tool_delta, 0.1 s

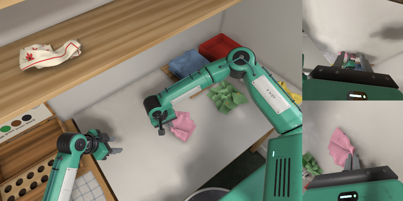R 34 902 490, 34 94 8, -91 35 -23, 4. L -195 778 341, 47 82 32, -57 1 82, 50. Base. Camera 938, -5 81 58, 100 7 0

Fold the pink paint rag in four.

R500517503497500500497 L500500500 B500500500
